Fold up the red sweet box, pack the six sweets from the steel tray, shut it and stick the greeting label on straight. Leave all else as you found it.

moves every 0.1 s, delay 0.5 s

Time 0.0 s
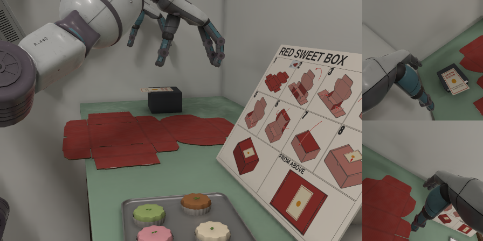C515 R503526500500600500598500521119t521486652i530630654m506630655e423528410 L470520618501600500402501479119t521513652i530370654m506370654e367546596

hold
B499499500
B495495501
B489490501
B484484502
B479480502
B474476503
B470472503
B468469504
B465466504
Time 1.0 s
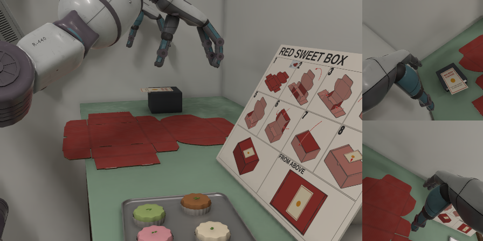C515 R501526499500600500598500521119t521486652i530630654m506630655e421528408 L468521617500600500402500479119t521513652i530370654m506370654e365546594

B463464504
B462463505
B461463505
B461463504
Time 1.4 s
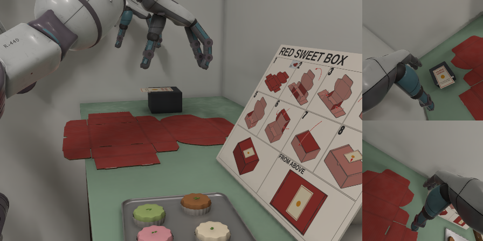C515 R493526488500600500598500522119t521486652i530630654m506630655e414528396 L459521605501600500402501478119t521513652i530370654m506370654e356546582

B462464504
B464465504
B467468504
B470471504
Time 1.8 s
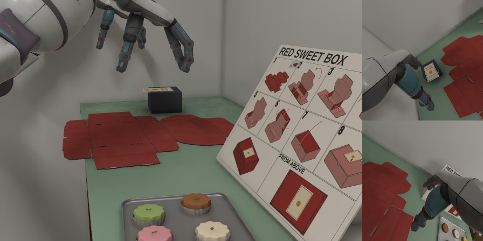C515 R481526471500600500597500523119t521486652i530630654m506630655e403528379 L445520588501600500403501477119t521513652i530370654m506370654e343546564

B473474503
B477478503
B482483502
B488488501
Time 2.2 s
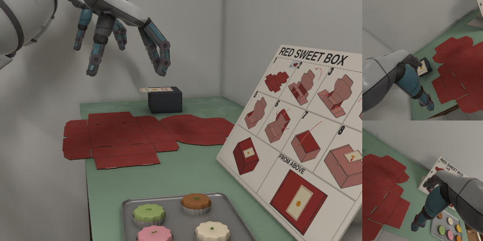C515 R468526454500600500597500525119t521486652i530630654m506630655e392528361 L431520571501600500403501476119t521513652i530370654m506370654e329546545

B493493501
hold
hold
hold
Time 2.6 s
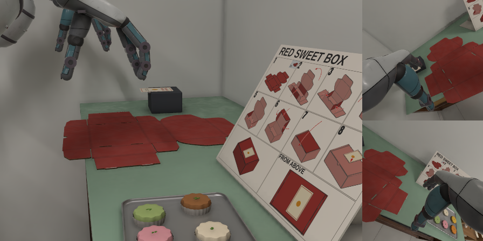C515 R459526442500600500597500526119t521486652i530630654m506630655e384528348 L421520558501600500403501475119t521513652i530370654m506370654e319546532

hold
hold
hold
Li499500500m500503500
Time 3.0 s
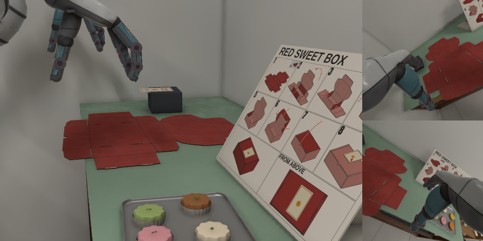C515 R457526438500600500597500526119t521486652i530630654m506630655e382528344 L418520554501600500403501474119t521513652i530370654m506370654e316546527

Li497500500m500524497
Li494500500m501558479
Li493500499m502566450
Lm502544446
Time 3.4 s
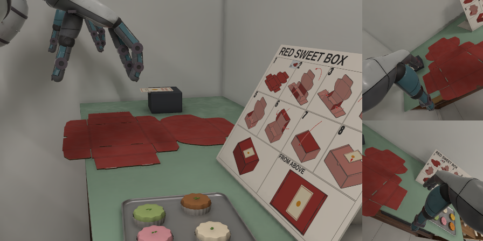C515 R457526438500600500597500526119t521486652i530630654m506630655e382528344 L418520555501600500403501474119t521513652i530370654m506370654e316546528

Lm502516464
Lm501503487
Lm500500496
hold
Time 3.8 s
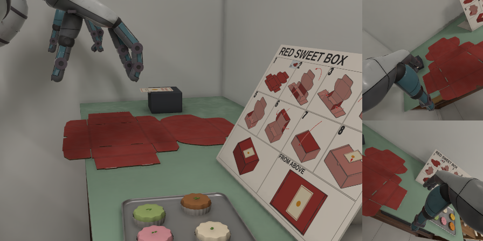C515 R457526438500600500597500526119t521486652i530630654m506630655e382528344 L418520555501600500403501474107t521514652i527370653m506402649e316546528

Ri499500500m500497500 Lm500500499
Ri497500500m500476497
Ri494500500m501442479
Ri493500499m502434450
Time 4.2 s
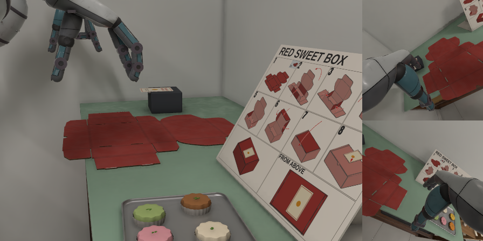C515 R457526438500600500597500526119t521486652i530630654m506630655e382528344 L418520554501600500403501474083t521514652i522374654m509446594e316546528

Rm502456446
Rm502484464
hold
Rm500499496
Ri499499500 L500501500t500499500i500501500
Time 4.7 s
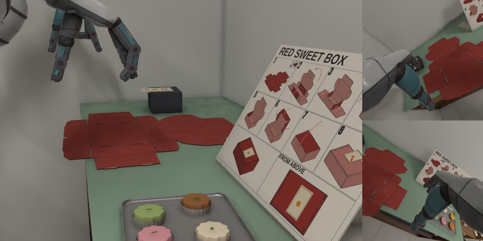C515 R457526438500600500597500526107t521486652i527630653m506598649e382528344 L418520554501600500403501474083t521514652i522374654m508446593e316546528

R501503511500494500500t500504501i500497500 L497514491501500496500t500496501i500505500
R503508525500487500500i500498500 L494532479503500490500t500493501i500507500e452520473
R504511534500483500500t500505501 L491544471504500486500t500491501i499506499e428522473
R505509535500481500500t500503501 L489545470504499484500t500490500i500506498e420516475
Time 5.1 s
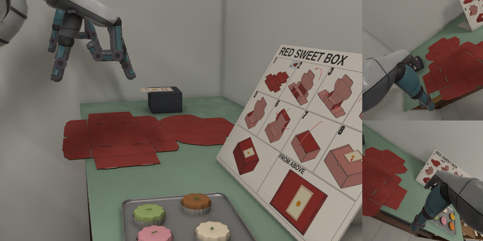C515 R457526438500600500597500526083t521486652i522626654m509554594e382528344 L418520555501600500403501474083t521514652i522374654m508446593e316546528

R504509536501481500500t500507502i500501500m500500498 L489546470504500484500t500490500i500507499e418509477
R505509536501481499500t500502500i500505498m500501500 L490547469504500484500t500490500i500508500e422503475
R506511535501481499500t500503500i500503499m500500499 L491546471504500483500t500490500i500510496e427497478
R506511535501481500500t500507501i500496501m500500497 L491546474504500483500t500491498i501510490e433494476
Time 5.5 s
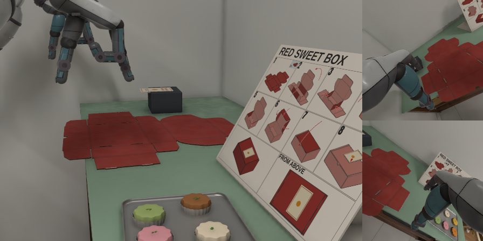C515 R457528443499600500594501535076t521490653i522618656m508554593e383527346 L418527550507600502404507474075t522510653i522382656m508446593e307550522

R505511536501481500500t500513502i500490501m501500496 L492544479504500482500t501490492i502509485e442491479
R505510537501481500500t500497499i500507498m500500502 L493543485504500482500t502489484i503508485e452491478
R505511536501482500500t500496499i500508498m500500503 L495541491504501483500t502490483i501503492e465493481
R505510536501482500500t500491498i500511498m500500503 L498538496504501484500t501495490i501503497e480496479
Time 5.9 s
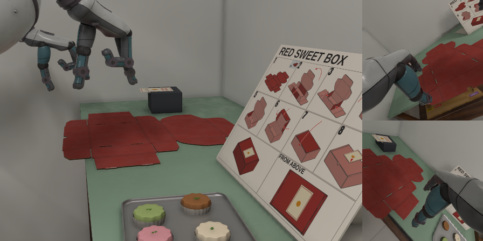C515 R459532459500600499580501559070t522495654i522618656m508554592e388526353 L415546538528596508408530475057t522496653i522392655m508446593e275555512

R505511535501481500500 L500534498503500489500t500497496i499500500e491499479
R505510536501481500500 L502528499502500494500t499497500i500503499m500500499e500501484
R506510535501481500500 L502520500501500497500t500500498i500501499m500501500
R505511536501481500500 L501514501t500499500i500501499m500501500
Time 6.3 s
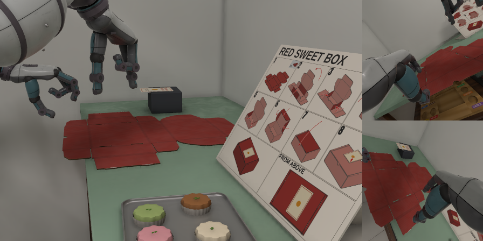C515 R461537474500600499560501580060t522503655i522612657m509554590e394523362 L413564530551585514418552477035t523482645i524406639m508446593e251552503

R505511536501482500500 L501507501t501495498i501505499m500500498
R504510536501482500500 Lt500499499i500500501m500499500
R504511534500482500500 Li500499501
R504514532500483500500 Lt500502500
